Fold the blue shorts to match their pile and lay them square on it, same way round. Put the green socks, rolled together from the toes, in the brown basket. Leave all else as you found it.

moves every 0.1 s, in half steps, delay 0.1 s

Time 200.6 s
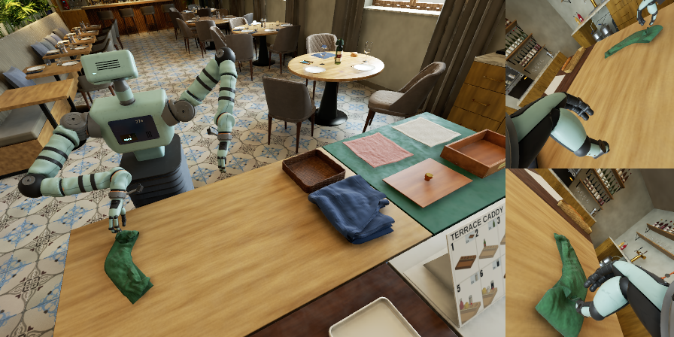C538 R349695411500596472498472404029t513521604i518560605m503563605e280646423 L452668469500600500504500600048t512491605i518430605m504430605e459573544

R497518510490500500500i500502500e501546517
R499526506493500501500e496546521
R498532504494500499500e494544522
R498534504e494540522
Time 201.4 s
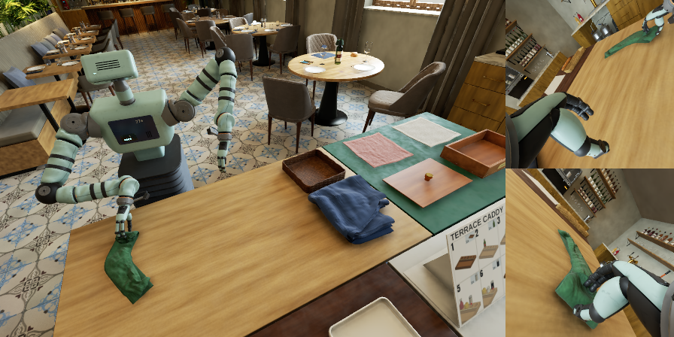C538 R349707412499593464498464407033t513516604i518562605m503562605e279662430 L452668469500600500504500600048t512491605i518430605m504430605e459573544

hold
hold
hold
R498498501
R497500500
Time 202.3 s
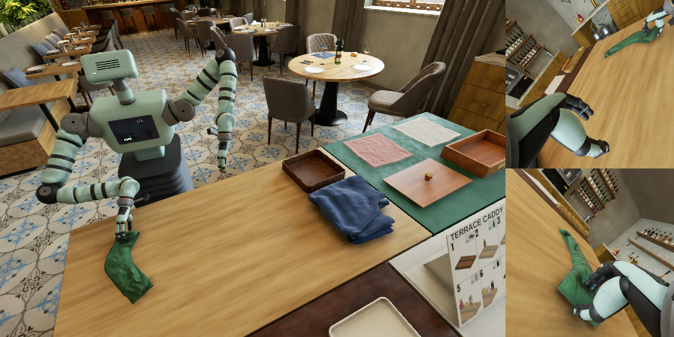C538 R349708412499593464498464407033t513516604i518562605m503562605e279663431 L452668469500600500504500600048t512491605i518430605m504430605e459573545

hold
R497502500
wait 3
Rt500502500i500498500m500498500
Rt501508499i500495499
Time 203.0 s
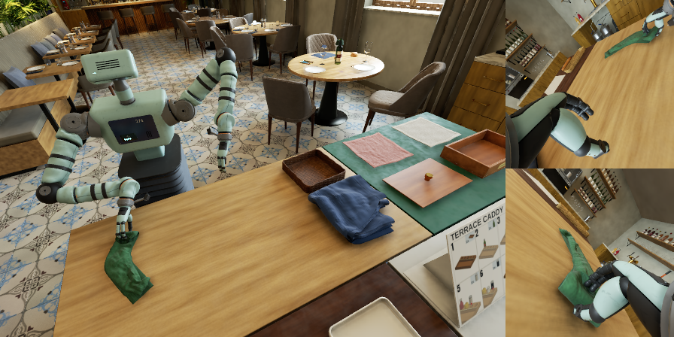C538 R350708411499593464498464407033t512516604i518562605m503562605e279663431 L452668469500600500504500600048t512491605i518430605m504430605e459574544

R498500497t502520496i500488498m500494499
R498500497t503531489i499480494m500490497
R498498497t504531485i499479492m500488496
Rt503522488i499483493m501489497
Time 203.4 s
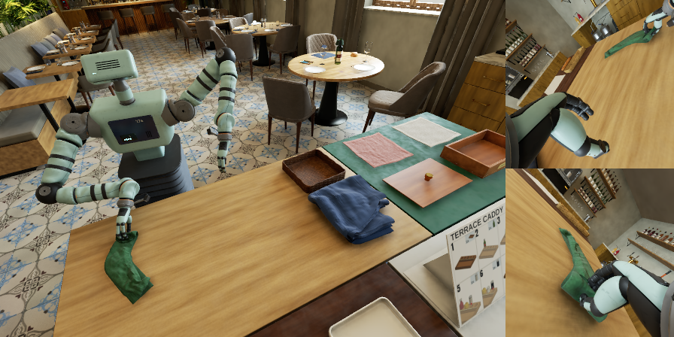C538 R350709410499593464498464407006t513535601i517551603m503554603e279662431 L452668469500600500504500600048t512491605i518430605m504430605e459573544

R497500500t503522488i500482492m501490497
R498502497i501481492m501490497
R498502494t504524487i501480492m500490497
Rt503525486i498479491m500489496
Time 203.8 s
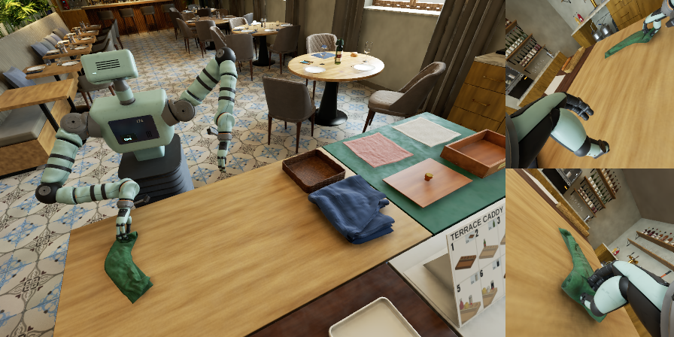C538 R349709410499593464498464407005t514535601i519551604m504553604e279662430 L452668469500600500504500600048t512491605i518430605m504430605e459573545

R499498498m500488496
R498498497t504526485i501478490
Rt504527485m500488495
R498500497i499478490m500488495
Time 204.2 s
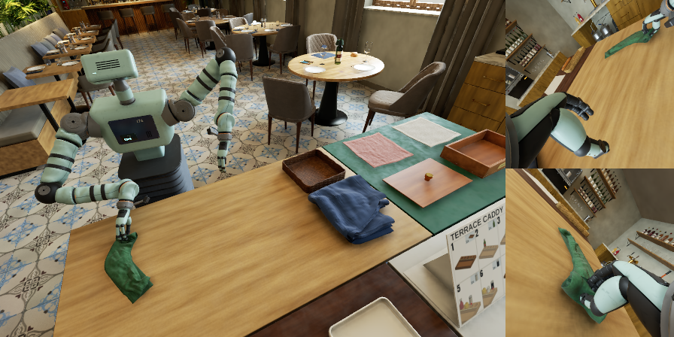C538 R349709409499593464498464407004t513534602i517551604m504551604e279661430 L452668469500600500504500600048t512491605i518430605m504430605e459573544

Rt504528484i500477489
R499500498m501488495
R499500498
Rt504529483m501487494
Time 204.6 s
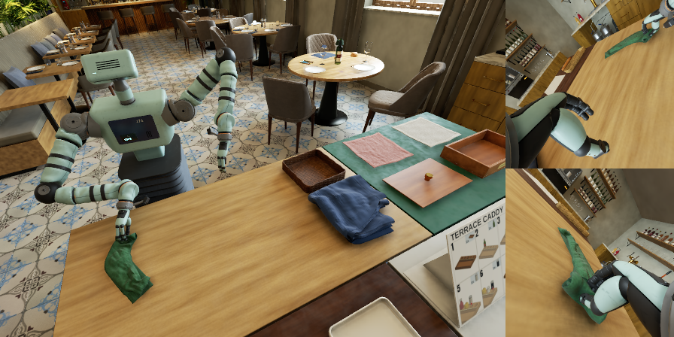C538 R349709408499593464498464407004t513534602i517551605m503551605e279661430 L452668469500600500504500600048t512491605i518430605m504430605e459573544

R497500500
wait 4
R497502500
hold
hold
hold
R499496498507500499500
R499492498516500498500
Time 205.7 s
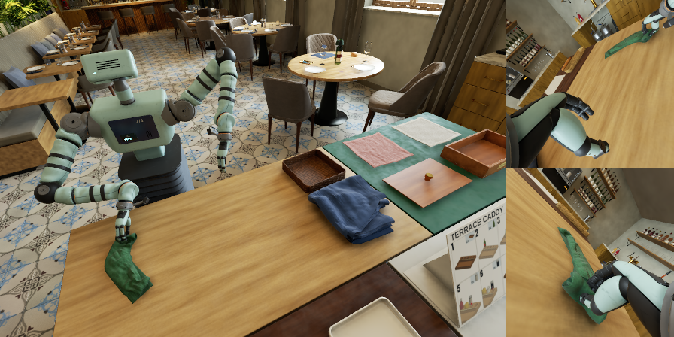C538 R349710408499593464498464407004t513534602i517551605m503551605e279661430 L452668469500600500504500600048t512491605i518430605m504430605e459573544

R499488498519500498500
R498486497520500500500i499476489
R498486497522500498500
R498486497523500497500
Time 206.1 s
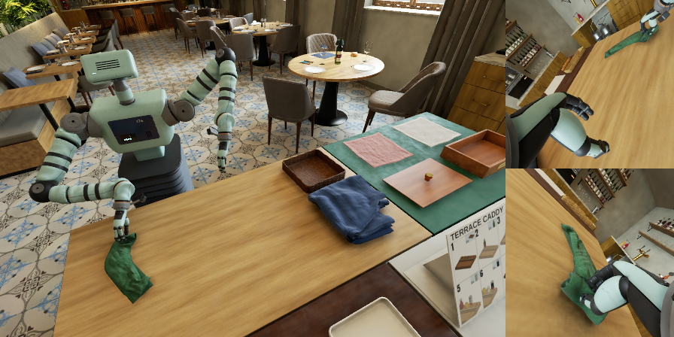C538 R349707408500598481498481402004t514533602i518550605m503550605e277656428 L452668469500600500504500600048t512491605i518430605m504430605e459573544

R498486497524500499500t504531482i499476488m501487494e495472486
R499486496526500500500
R498486494527500499500
R498488494527500499500
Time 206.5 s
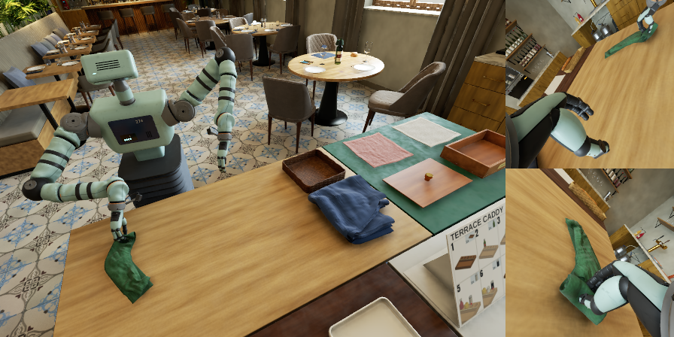C538 R349705407500600500497500400004t514533603i517549605m505550605e276651425 L452668469500600500504500600048t512491605i518430605m504430605e459573544

R498490494527500499500
R498490491527500499500
R497488490527500499500t504533481
R497490490529500498500m499488494
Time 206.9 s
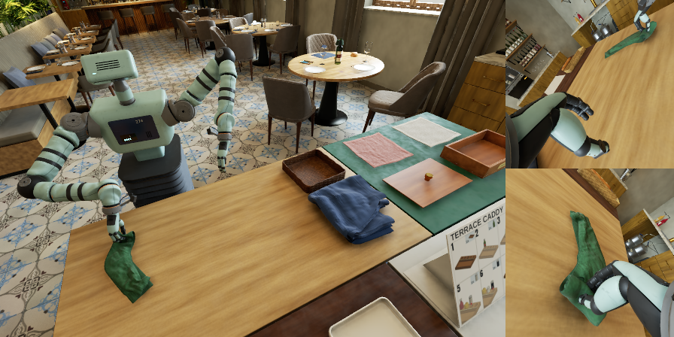C538 R349704406501598518497518402004t513532603i517548605m505549604e275648424 L452668469500600500504500600048t512491605i518430605m504430605e459573544

R499492488529500498500
R499492488529500498500t505534480m500488494
R497494487530500499500i500477488
R497496487527500499500m502488495
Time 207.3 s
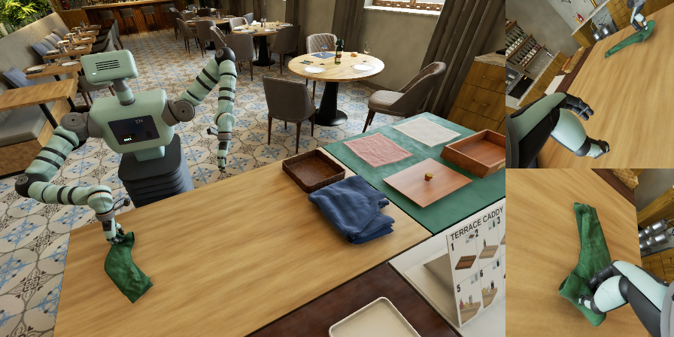C538 R349702403501591542498542409004t513531604i517548605m503548604e276645423 L452668469500600500504500600048t512491605i518430605m504430605e459573544

R499496488527500499500
R497498490527500499500
R497500490527500499500t504536479
R499502488527500499500i499478488
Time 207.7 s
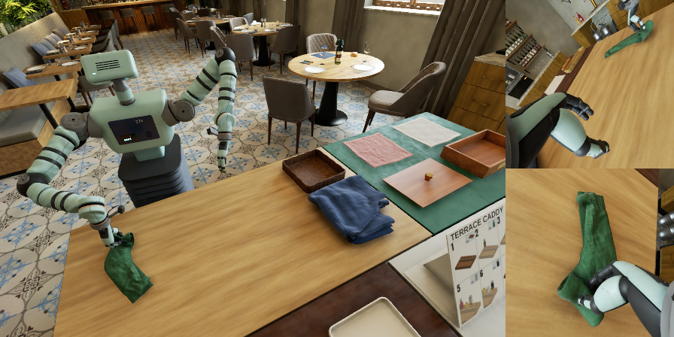C538 R349702401502581558498558419004t514530604i517547604m505547604e278645422 L452668469500600500504500600048t512491605i518430605m504430605e459573544

R499502488524500499500
R498502491524500499500i499478488
R497504490523500500500
R497504490523500500500t504537478
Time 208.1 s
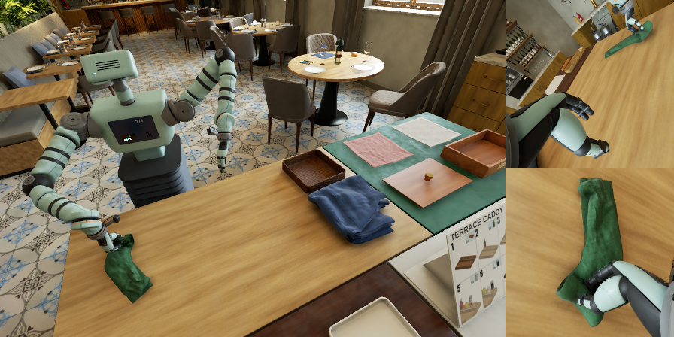C538 R349703399502568573498573432004t514530604i518546604m505547604e284645422 L452668469500600500504500600048t512491605i518430605m504430605e459573544

R498504491522500498500m500489495
R498506491520500500500
R498506491518500501500
R498504494516500501500t504538478
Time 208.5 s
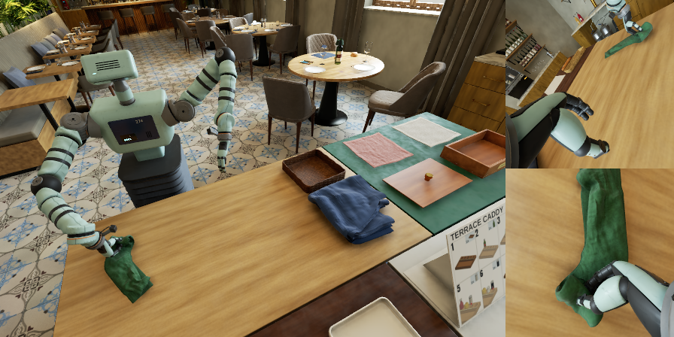C538 R349704397503555584498584445004t514529605i517545604m506546604e291646422 L452668469500600500504500600048t512491605i518430605m504430605e459573544

R499502498509500498500
hold
Rm498490495
hold
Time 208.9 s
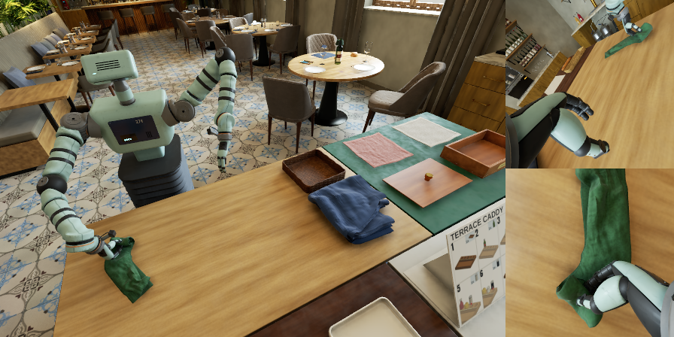C538 R349705396503550587499587450004t514529605i517545604m506546604e296647422 L452668469500600500504500600048t512491605i518430605m504430605e459573544

hold
hold
R496494495501500502500
R497494490
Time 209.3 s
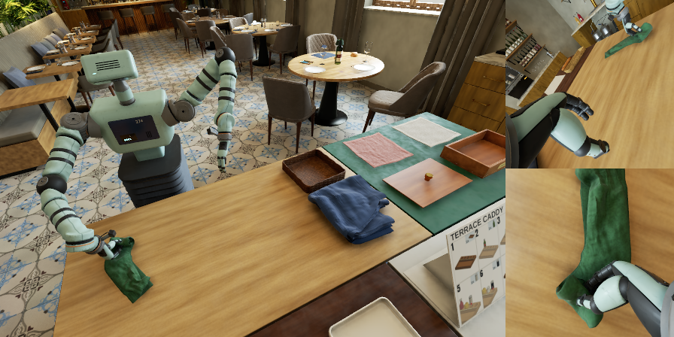C538 R349705396503550587498587450004t514529605i517545604m505546604e297646422 L452668469500600500504500600048t512491605i518430605m504430605e459573544

R497494487500498500500
R499494488
R497496490
R496498488498500501500t504538479
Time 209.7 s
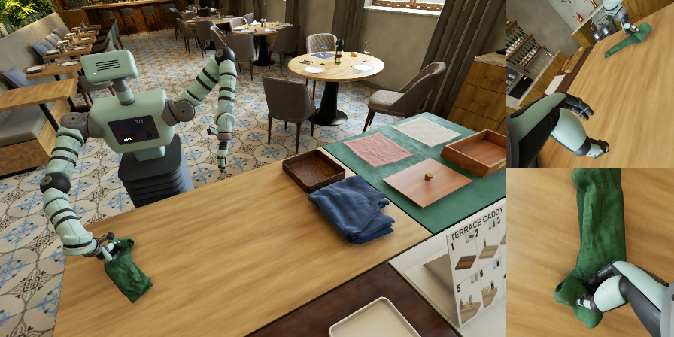C538 R349704393502550587499587450004t514529605i517545604m505546604e300646422 L452668469500600500504500600048t512491605i518430605m504430605e459573544

R497500490491500502500t502530486i499485493m499494497
R498500491483500501500t500514495i500496499m499500500
R497496492474500500500t499496499i500509501m499509501
R495492494467500500500t499500500i500504501m499504502
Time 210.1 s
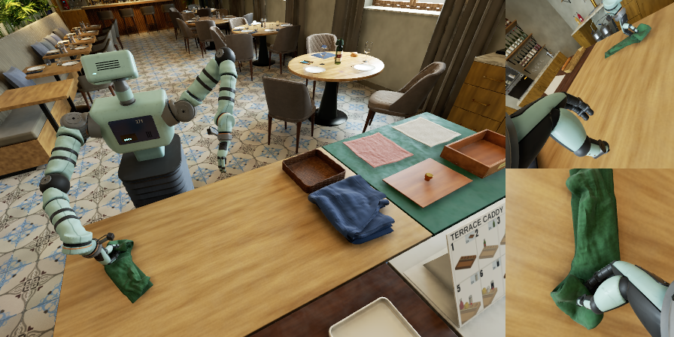C538 R349705390501557582498582443006t514529605i518547605m504547604e300645422 L452668469500600500504500600048t512491605i518430605m504430605e459573544

R496490495464500500500t499493500i500509501m499508501
R499492496464500500500t499496500i500504500m500503500
R499492496467500500500t500492500i500508500m500507500
R498494494472500499500t500499500i500501500m500501500
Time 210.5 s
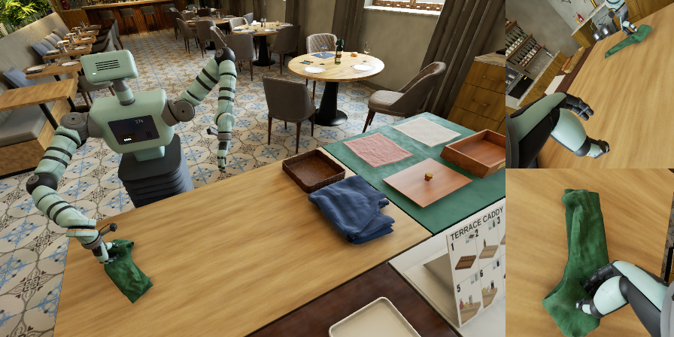C538 R349704388501579561498561421020t513523605i518556605m503556605e287644421 L452668469500600500504500600048t512491605i518430605m504430605e459573544

R498496494474502500500t500495500i500505500m500505500
R498496494480502500500t500498500i500501500m500502500
R498496494483500501500t500493500i500507500m500507500
R498496494484498499500t500498500i500501500m500501500
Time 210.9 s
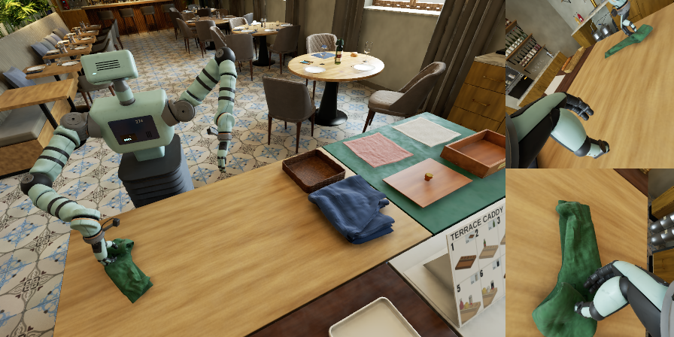C538 R349704386501588548497548412029t513519605i518560606m503561605e284643421 L452668469500600500504500600048t512491605i518430605m504430605e459573544

R497496492487500500500t500494500i500506500m500505500
R498494494487500500500t500498500i500501500m500501500
R498486497487500500500t500493500i500507500m500507500
R499480498487500500500t500498500i500501500m500501500
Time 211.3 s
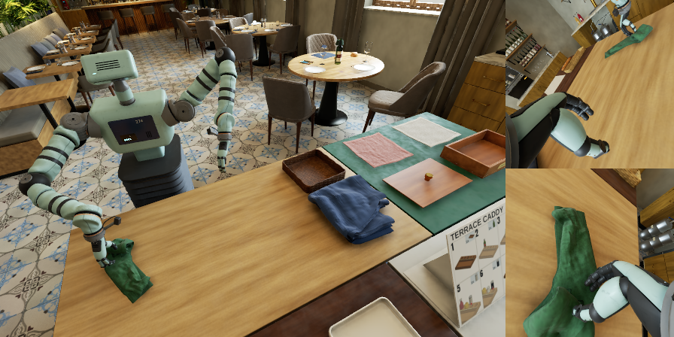C538 R349704384501592539498539408037t513515605i518564606m503564605e282643421 L452668469500600500504500600048t512491605i518430605m504430605e459573544

R498474501484500499500t500495500i500505500m500505500
R497472502483500501500t500498500i500501500m500501500
R498472504481500502500t500496500i500504500m500504500
R498474507480500500500t500498500i500502500m500502500
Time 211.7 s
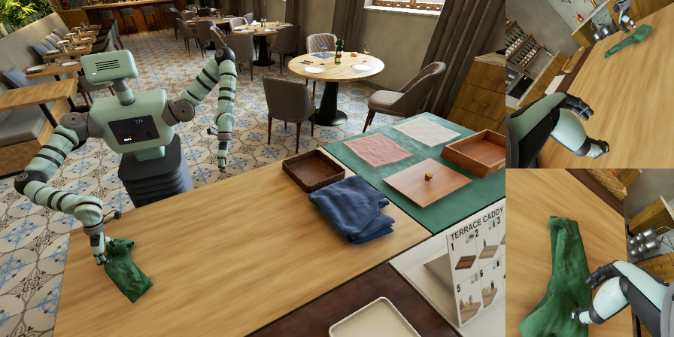C538 R349698384500597526497526403046t512510605i518568606m503568605e279640421 L452668469500600500504500600048t512491605i518430605m504430605e459573544

R497476510480500500500t500498500i500502500m500502500
R500478513483500501500t500498500i500502500m500502500
R500480513484500499500
R500482513487500500500
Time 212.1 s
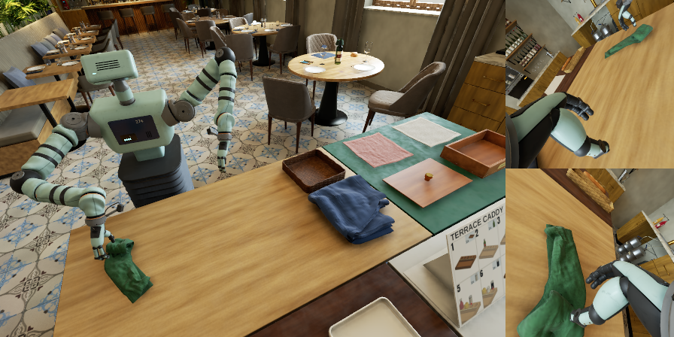C538 R349694385500599514497514401050t512508605i518571606m503571605e277639421 L452668469500600500504500600048t512491605i518430605m504430605e459573544

R497490510493500501500
R498496504497500500500
hold
hold
hold
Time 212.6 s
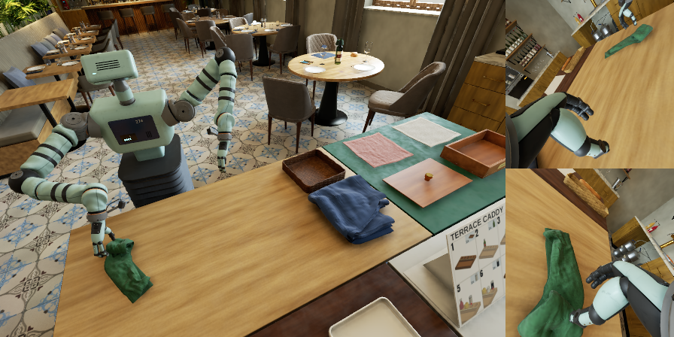C538 R349693386500600509497509400051t512507605i518571606m503571605e276638421 L452668469500600500504500600048t512491605i518430605m504430605e459573544

hold
R498498514493500501500m500501500
R496498528486498501500t500498500i500502500m500502500
R497498532482498499500
R496500534480498500500t500497500i500503500m500502500
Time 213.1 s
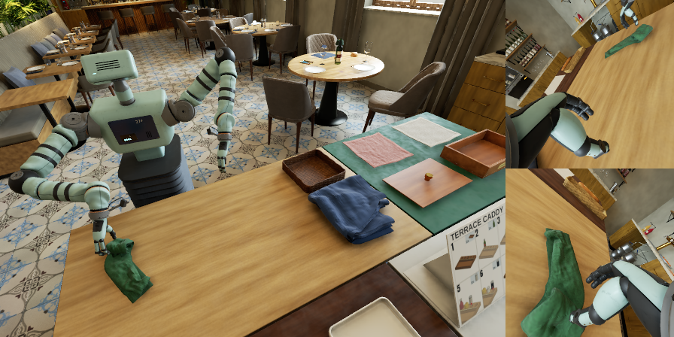C538 R349693389500600502498502400053t512507605i518572606m503573605e275639422 L452668469500600500504500600048t512491605i518430605m504430605e459573544

R495504532478498502500
R496506528477498500500t500497500i500502500m500502500
R498508524476498501500
R499508521476498501500i500501500m500502500
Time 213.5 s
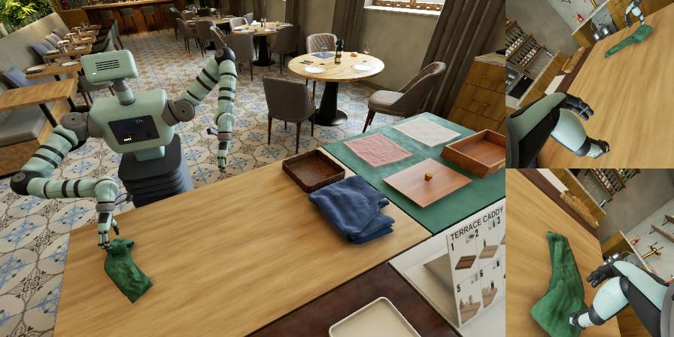C538 R348694395500599485500485401058t512504605i518575606m503574605e274644423 L452668469500600500504500600048t512491605i518430605m504430605e459573544

R499510516474498500500
R497514510474498500500e506522508
R498518507477500500500e508522507
R498522507477500500500e509528508
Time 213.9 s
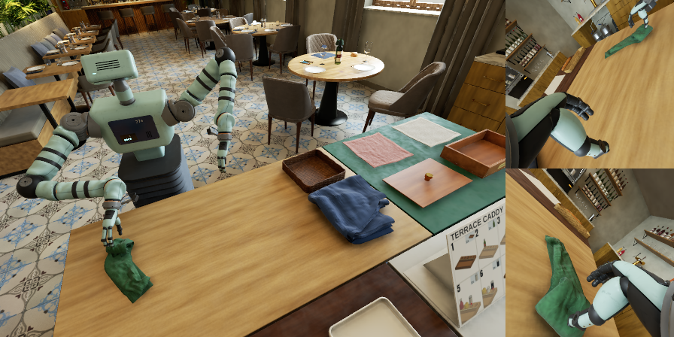C538 R348697397500594466501466406060t512503605i518575606m503576605e276649425 L452668469500600500504500600048t512491605i518430605m504430605e459573545

R498524504482500499500e507528509
R500526503487500500500e509522508
R498528501493500501500e506514505
R498526497t500502500i500499500m500497500
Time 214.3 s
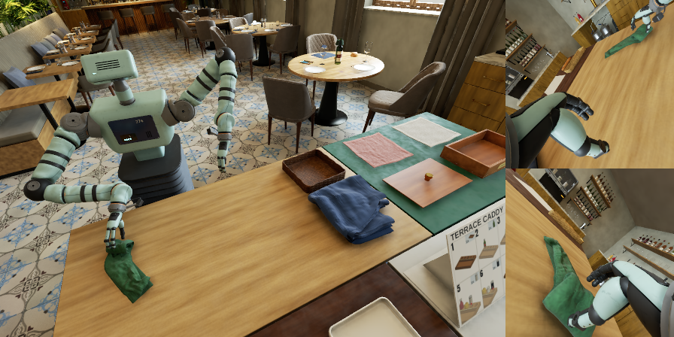C538 R349702397500590456501456410060t512503605i518575606m503576605e277653426 L452668469500600500504500600048t512491605i518430605m504430605e459573544

R498516497t501503500m500499500
R498504497499500498500t501513500i499493500m501496500
R496500498t500503500i500497500m500496500
R496500498t500503500i500497500m500495500
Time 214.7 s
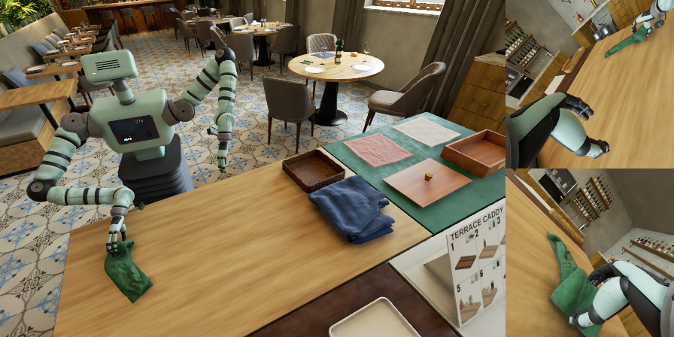C538 R349706397500589454501454411054t513507605i518573606m503574605e278655427 L452668469500600500504500600048t512491605i518430605m504430605e459573544

R499500498497500500500t500503500i500499500m500499500
R499500498t501519497i500489499m500495499
R499500498t502533491i499479496m500490498
R498498497498500501500t503537485i499474493m500484496
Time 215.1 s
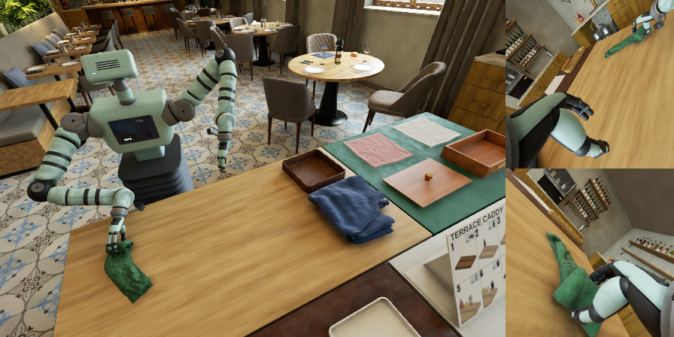C538 R348707396500588453501453412041t513515605i518568606m503570605e278655427 L452668469500600500504500600048t512491605i518430605m504430605e459573544

R498498497t502524490i500481494m500486497
R499500498t501509497i500489497m500492499
R499500498499500498500t500502501i500494499m500497501
R498500497t500500502i500495500
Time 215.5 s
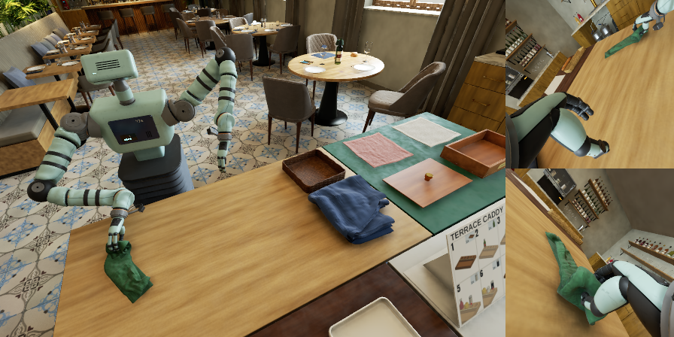C538 R348707395500588452501452412007t514536600i518555604m503556603e278655427 L452668469500600500504500600048t512491605i518430605m504430605e459573544

R498500497497500500500t500498502i500496500
R498498497t500500501
R499498498t500501500m500498500
R499500498497500500500t500503499i500497499m500498500
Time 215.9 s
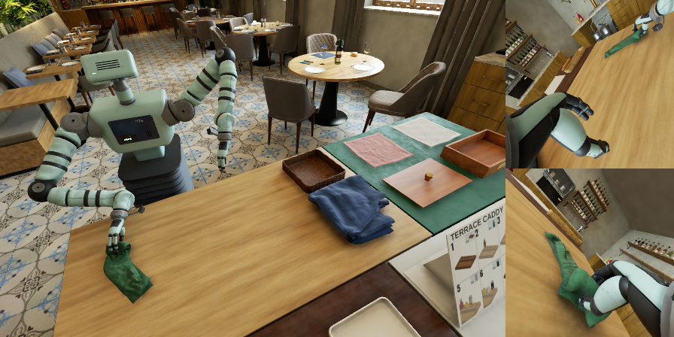C538 R348708394500587451501451413010t514531603i517553604m503555604e279655427 L452668469500600500504500600048t512491605i518430605m504430605e459573544

R499500498t501510497i500492498m500496500
R498500497t501513495i500490497m501495499
hold
Rt501510496
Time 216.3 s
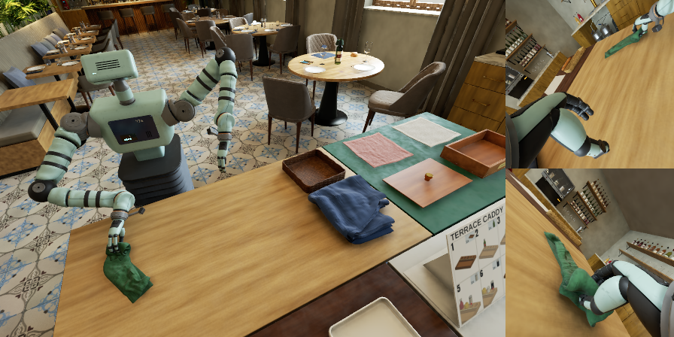C538 R348708393500587450501450413007t514533603i518552604m503553604e279655427 L452668469500600500504500600048t512491605i518430605m504430605e459573544

Rt501513495i499489497m500495499
Rt502523488i499482493m500491497
Rt503529483i499478490m500489495
Rt504530482i499478489m500489494
Ri499477489m500489495
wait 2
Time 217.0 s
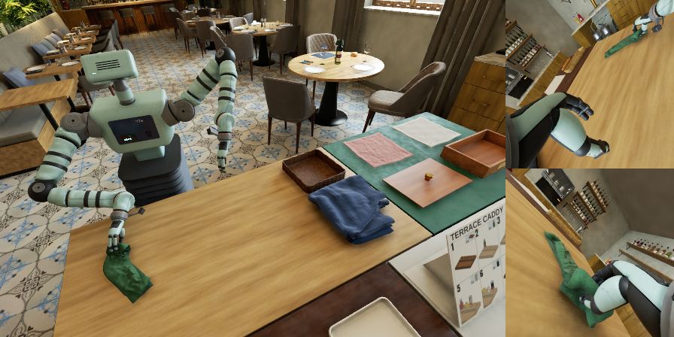C538 R348708393500587450501450413005t514534603i517552605m504551604e279655427 L452668469500600500504500600048t512491605i518430605m504430605e459573544

Rt504530482i500476489m501489495
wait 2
R498494501507498499500t504531482i499476488m500488495
R497490502516496501500e496474488
R497488502518496501500e493468488
R497488502521496501500i499475488m501488494e491470489
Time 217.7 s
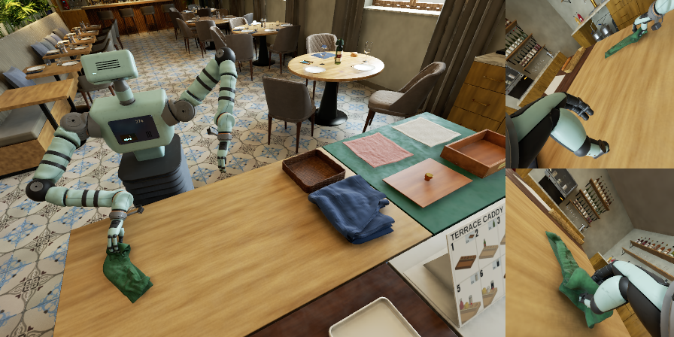C538 R348708393501589455502455411005t514534603i518552605m503550605e278653426 L452668469500600500504500600048t512491605i518430605m504430605e459573544

R497488502523496500500t504532481e490470490
R498488504523496500500e490470490
R497488502524496502500
R497490502527494502500
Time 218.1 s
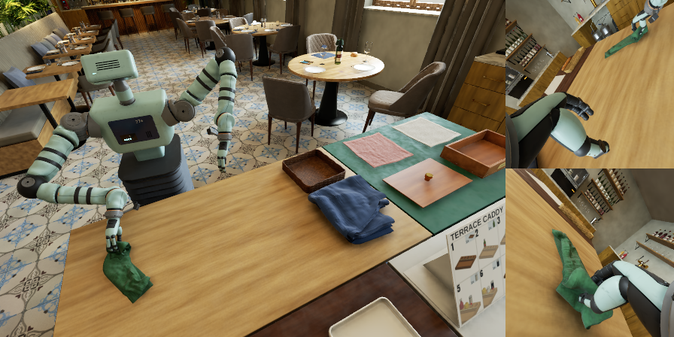C538 R348706394501596472506472404005t515533603i517551605m503549604e275645423 L452668469500600500504500600048t512491605i518430605m504430605e459573544

R496488501527494502500
R497488502527494502500
R497490502527494502500
R497490502526492505500t503533480m501489495
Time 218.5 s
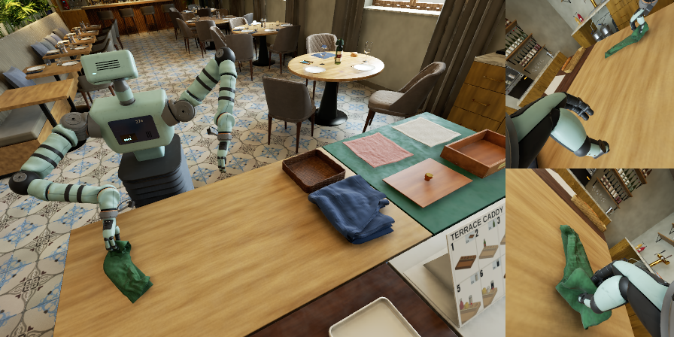C538 R348704395501599490510490401004t515533604i517551605m503549604e274640422 L452668469500600500504500600048t512491605i518430605m504430605e459573544

R497490502526492505500
R495492504529492505500
R496490501529492505500
R496492501529492505500
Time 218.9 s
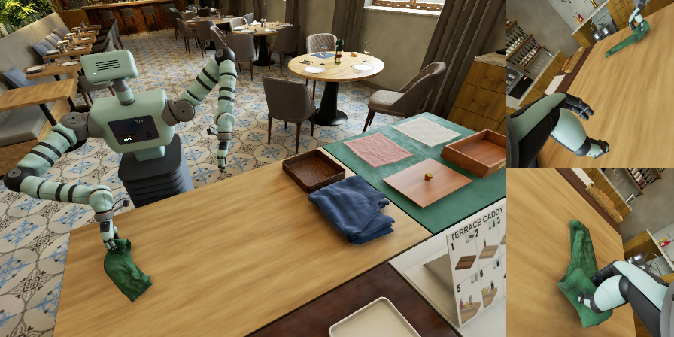C538 R347703396497599511516511402004t515533604i517551605m504548604e273635421 L452668469500600500504500600048t512491605i518430605m504430605e459573544

R497492502529492505500
R497492502528490506500i499476488
R496494501528490506500
R497496500529492505500
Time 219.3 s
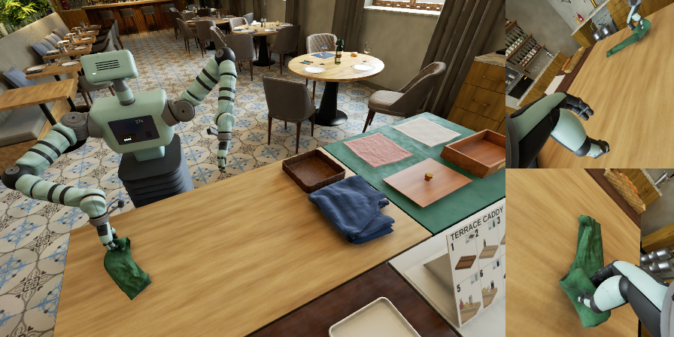C538 R346702397491594532521533408004t516532604i517550605m504548604e274632420 L452668469500600500504500600048t512491605i518430605m504430605e459573544

R499498498528492506500i498476488
R499498498526492508500t502534479m500489495
R500498500526492508500
R500500500526492508500
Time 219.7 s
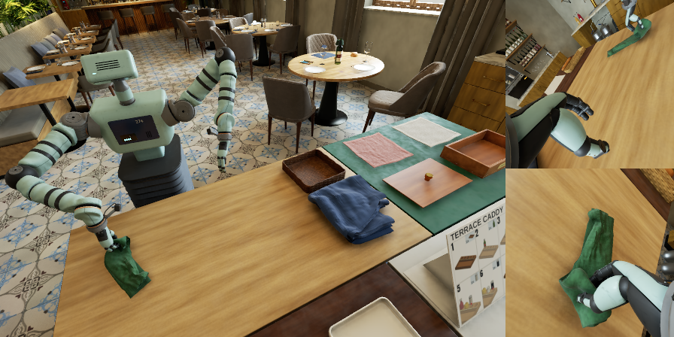C538 R346702397483584552525555420004t516532604i518550605m504547604e281633419 L452668469500600500504500600048t512491605i518430605m504430605e459573544

R499500498525492509500
R499500498523492510500t502535479
R500500500523490510500
R500502500523492510500
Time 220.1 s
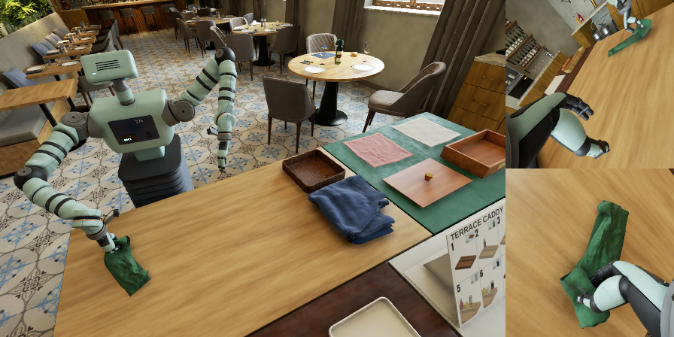C538 R346702397475572564525569432004t516532604i518549605m504547604e287634419 L452668469500600500504500600048t512491605i518430605m504430605e459573544

R500502500522492508500
R500502500521492507500i498476488
R500502497519494508500
R501504494517494509500
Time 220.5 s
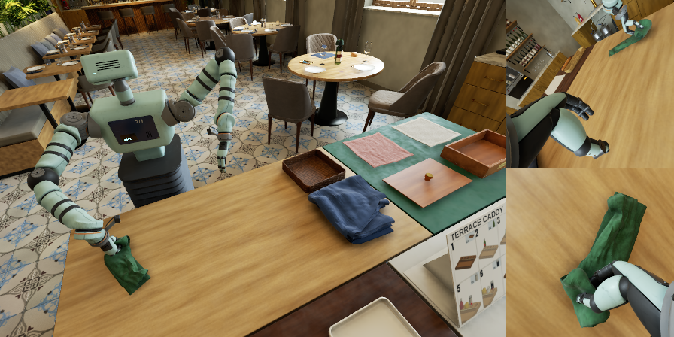C538 R347702397466558574525581447004t516532604i518549605m504546604e298636419 L452668469500600500504500600048t512491605i518430605m504430605e459573544

R505504491513494507500
R511502481509494505500
R506502488508496504500
R497500502505498504500e577512537
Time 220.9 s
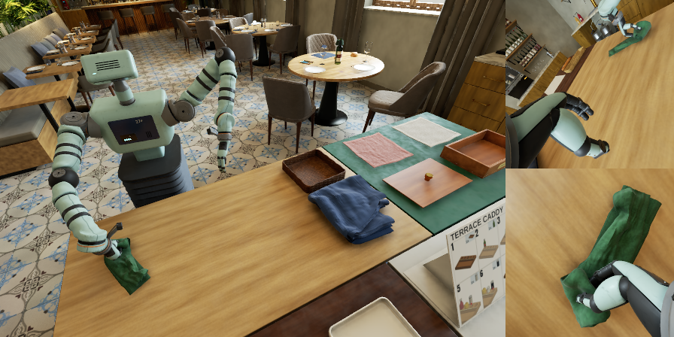C538 R348703393460547579522588458004t516531604i518549605m504546604e321641426 L452668469500600500504500600048t512491605i518430605m504430605e459573544

R495498506
hold
Rt502536478
hold
